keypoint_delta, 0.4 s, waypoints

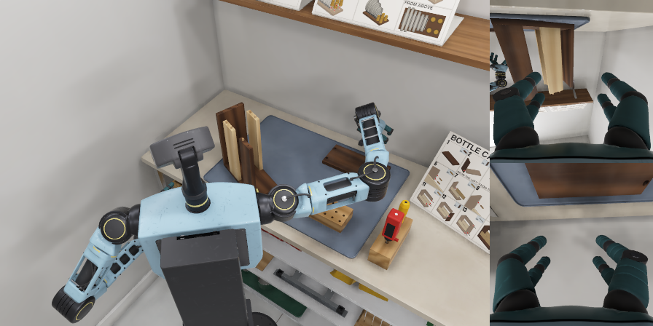R 425 1117 1242, 36 82 45, -78 -1 63, 70, tips 18 -43 131, 19 43 131, -19 43 131, -19 -43 131. L -323 1172 1034, 50 0 87, -87 0 50, 86, tips 19 51 131, 19 -51 131, -19 -51 131, -19 51 131. Base. Camera 1291, -6 71 71, 100 8 0

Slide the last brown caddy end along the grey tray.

R496499502498500504505501498t500500500i500500500m500500500r500500500 L497501502496501503503501498t500500500i500500500m500499500r500500500 B495493511
